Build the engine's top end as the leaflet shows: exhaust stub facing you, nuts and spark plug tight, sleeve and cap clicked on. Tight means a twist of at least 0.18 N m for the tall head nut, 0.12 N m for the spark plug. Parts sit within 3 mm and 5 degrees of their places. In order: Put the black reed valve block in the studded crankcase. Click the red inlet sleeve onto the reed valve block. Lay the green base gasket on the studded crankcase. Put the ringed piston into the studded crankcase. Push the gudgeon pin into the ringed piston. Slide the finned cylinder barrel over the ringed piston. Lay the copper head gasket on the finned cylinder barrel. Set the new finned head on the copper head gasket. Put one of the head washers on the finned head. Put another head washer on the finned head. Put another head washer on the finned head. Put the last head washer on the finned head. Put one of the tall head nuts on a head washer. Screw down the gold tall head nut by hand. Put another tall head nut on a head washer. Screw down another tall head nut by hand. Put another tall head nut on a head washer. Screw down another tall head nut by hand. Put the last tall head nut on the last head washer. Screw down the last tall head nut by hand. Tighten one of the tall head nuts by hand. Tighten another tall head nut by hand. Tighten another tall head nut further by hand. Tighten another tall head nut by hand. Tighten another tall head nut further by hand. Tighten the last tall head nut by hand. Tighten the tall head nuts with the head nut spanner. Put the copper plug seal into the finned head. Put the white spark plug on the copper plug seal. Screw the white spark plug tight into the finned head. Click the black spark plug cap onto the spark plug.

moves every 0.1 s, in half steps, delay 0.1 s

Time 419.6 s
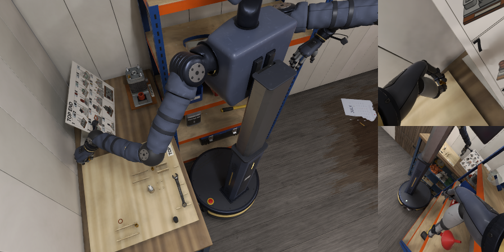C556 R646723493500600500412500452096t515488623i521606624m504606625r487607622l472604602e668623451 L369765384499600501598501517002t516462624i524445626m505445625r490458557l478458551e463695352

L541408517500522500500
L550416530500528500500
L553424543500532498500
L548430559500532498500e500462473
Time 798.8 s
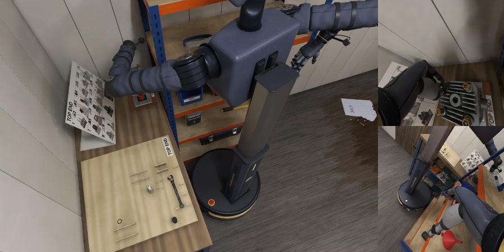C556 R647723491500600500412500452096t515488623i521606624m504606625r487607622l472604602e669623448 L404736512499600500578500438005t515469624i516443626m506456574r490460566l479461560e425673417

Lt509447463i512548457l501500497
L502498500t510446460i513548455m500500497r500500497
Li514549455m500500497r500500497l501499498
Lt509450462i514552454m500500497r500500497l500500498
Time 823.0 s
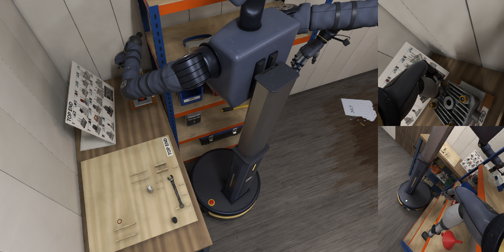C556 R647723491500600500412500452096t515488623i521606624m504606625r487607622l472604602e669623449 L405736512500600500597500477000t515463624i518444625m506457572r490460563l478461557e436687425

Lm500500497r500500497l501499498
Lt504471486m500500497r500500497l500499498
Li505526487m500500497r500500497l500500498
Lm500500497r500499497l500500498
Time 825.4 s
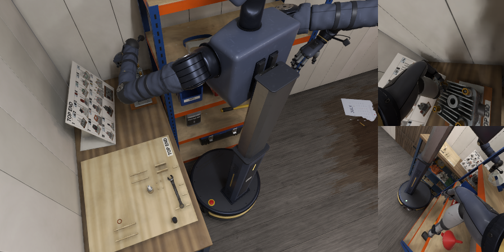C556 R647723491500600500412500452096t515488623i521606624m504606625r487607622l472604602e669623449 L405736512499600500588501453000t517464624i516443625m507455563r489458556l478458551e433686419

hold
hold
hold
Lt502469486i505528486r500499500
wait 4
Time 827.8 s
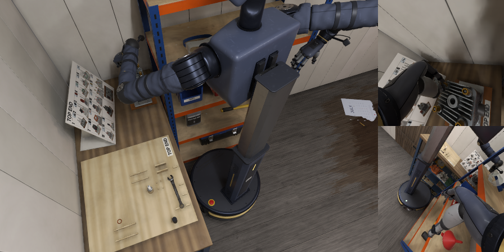C556 R647723491500600500412500452096t515488623i521606624m504606625r487607622l472604602e669623449 L405736512499600500588501453000t515461624i517446624m507455563r489457556l478458551e433686419

hold
hold
hold
hold
L498502500500510500500t505470486i504527486
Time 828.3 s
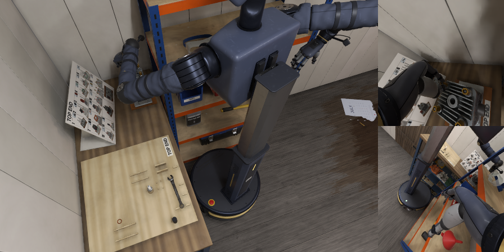C556 R647723491500600500412500452096t515488623i521606624m504606625r487607622l472604602e669623449 L405736512499600500588501453000t515462624i517444625m507455563r489457556l478458551e433686419

L498502500500518500500
L498502500500522500500
L498502500500520500500
L498502500500512500500
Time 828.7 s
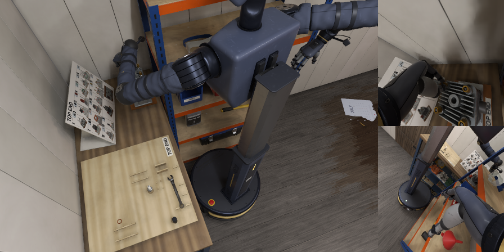C556 R647723491500600500412500452096t515488623i521606624m504606625r487607622l472604602e669623449 L405736512499600500583501444000t515461624i517446624m507455563r489457556l478458551e432686417

hold
hold
hold
hold
hold
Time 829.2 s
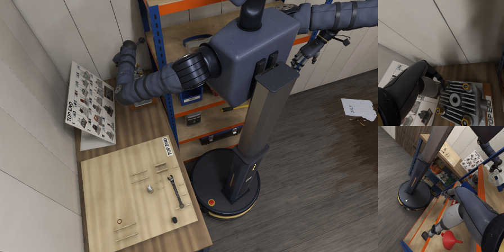C556 R647723491500600500412500452096t515488623i521606624m504606625r487607622l472604602e669623449 L405736512499600500580501439000t516462624i517446625m507455563r490457556l478458551e432685416

hold
Lt503470486i505527486
hold
hold
hold
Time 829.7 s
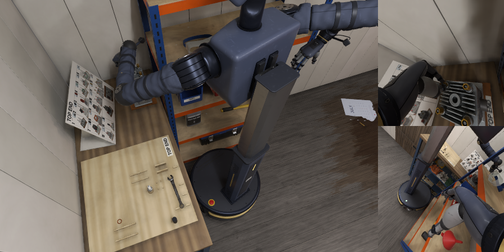C556 R647723491500600500412500452096t515488623i521606624m504606625r487607622l472604602e669623449 L405736512499600500580501440000t516461624i517446625m507455563r490457556l477458551e432685416

hold
hold
hold
hold
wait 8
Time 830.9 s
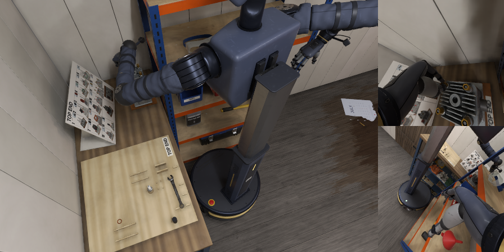C556 R647723491500600500412500452096t515488623i521606624m504606625r487607622l472604602e669623449 L405736512499600501580501440000t515462624i516443626m507455563r490457556l477458551e432685416

Li506529484
hold
hold
hold
Li506529485
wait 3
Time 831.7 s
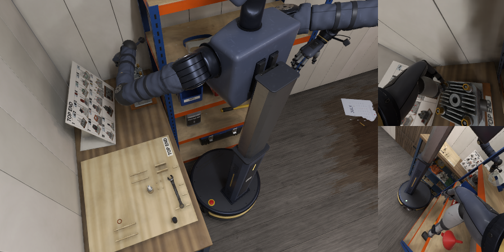C556 R647723491500600500412500452096t515488623i521606624m504606625r487607622l472604602e669623449 L405736512499600500580501439000t515461624i516443625m507455562r490457556l477458551e432685416

hold
hold
Lt502482493i503516493m499500501r500501501l501501501
Lt501498499i500502499m500501503r500501503l501501502
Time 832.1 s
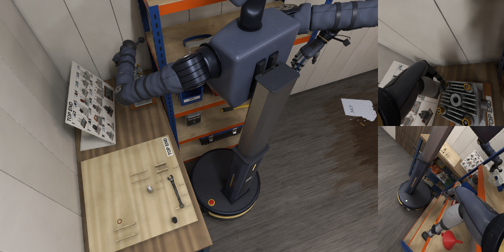C556 R647723491500600500412500452096t515488623i521606624m504606625r487607622l472604602e669623449 L405735512499600501580501440000t514461624i517446624m507455563r490457556l477458551e432685416

Lt501505500i498495500m500501505r500501504l501501503
Lt502506500i498493500r500500502l500500502
Lt502513500i498486500r500500502l501501504
Lt501513500i498486501m499500502r500500503l501501504
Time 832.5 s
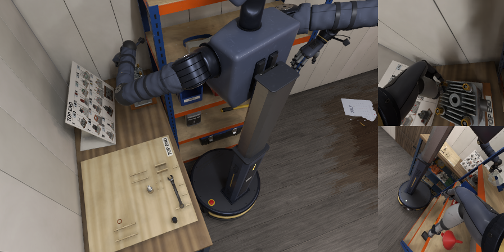C556 R647723491500600500412500452096t515488623i521606624m504606625r487607622l472604602e669623449 L404737512499600500580501440003t514466624i517441625m507456568r490458560l478459554e432685416

Lt500508500i498493501m499500502
Lt500502500m500500502r500500502l500501502
Lt500499500m500500502r500500502l500500502
Lt500498500m500500502
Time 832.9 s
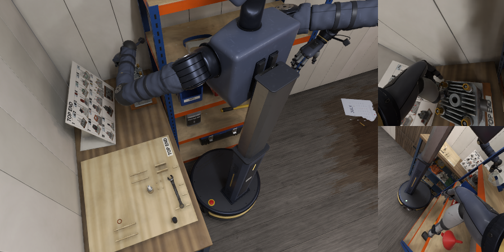C556 R647723491500600500412500452096t515488623i521606624m504606625r487607622l472604602e669623449 L405736512499600500580501439019t515477624i515430626m506456570r490458563l478461558e432685416

Lm500500502r500500502l501500501
Lm500500502r500501501
Lm500500502r500501501
Lm500500502
Lr500501501
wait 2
L500500500500500498500
L502500500500504498500
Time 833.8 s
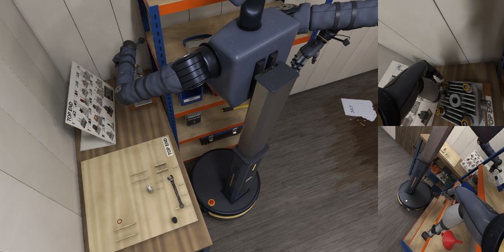C556 R647723491500600500412500452096t515488623i521606624m504606625r487607622l472604602e669623449 L404736512499600500580501439017t515476624i515430626m507457574r490460566l479461559e432685416

L502498501500524498500
L500500500500542500500
L498500499500530500500
L500500498500510500500
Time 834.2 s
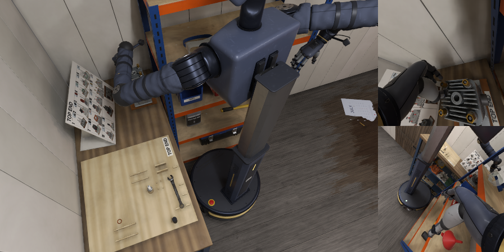C556 R647723491500600500412500452096t515488623i521606624m504606625r487607622l472604602e669623449 L405736512500600500566500425017t515476624i515430626m507457574r490460566l479461559e430684414

hold
hold
hold
hold
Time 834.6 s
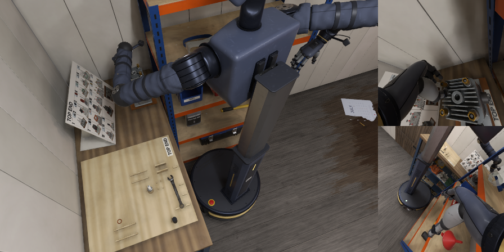C556 R647723491500600500412500452096t515488623i521606624m504606625r487607622l472604602e669623449 L405736512500600500565500424017t515476624i515430626m507457574r490460566l479461559e430683413

Lt500496500i501507500
hold
Lt499496500i500507499
Lt499496500i500507499
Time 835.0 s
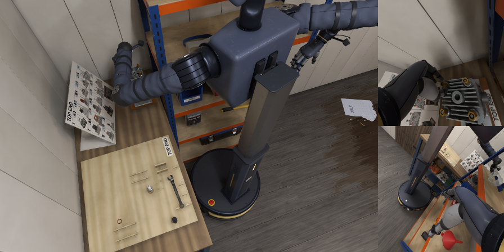C556 R647723491500600500412500452096t515488623i521606624m504606625r487607622l472604602e669623449 L405736512500600500565500424011t515472624i516436626m507456574r490460566l479461559e430683413

Lt500496500
Lt500496500i500504500
Lt500496500i500499500
Lt500496500
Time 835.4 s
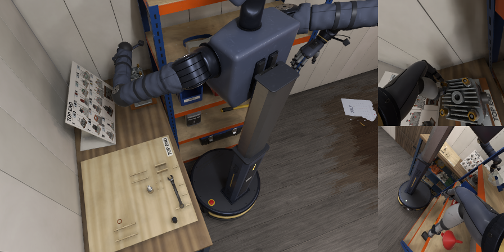C556 R647723491500600500412500452096t515488623i521606624m504606625r487607622l472604602e669623449 L405736512500600500565500424004t515468624i516441625m507456574r490460566l479461559e430683413

Lt500499500i500502500
Lt501495499i501506499m500500499r500500499l500500499
Lt500494498i501508498m500500497r500500497l500500497
Lt500492498i501509498
Li501508498m500500497r500500497l501500497
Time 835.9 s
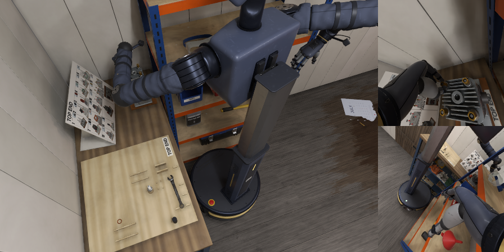C556 R647723491500600500412500452096t515488623i521606624m504606625r487607622l472604602e669623449 L405736512500600500565500424002t515466624i516442625m507456573r490460565l479461558e430683413

Lt501492498m500500497r500500497
Lm500500497r500500497l501499498
Lm500500497r500500497l500500498
hold
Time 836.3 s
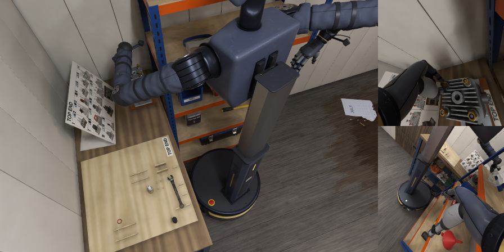C556 R647723491500600500412500452096t515488623i521606624m504606625r487607622l472604602e669623449 L405736512500600500565500424002t515466625i516442626m507456569r490460561l479460555e430683413

Lt500493498m500500497r500499498l500499498
hold
hold
Lt501493498m500499499r500499499
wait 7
Lt501489497i502511496m500500499r499499499
Lt501487496i502513495l500499499
hold
Lm500500499r500499499
hold
hold
Lt502483494i503517493
Lt501482494i503518493
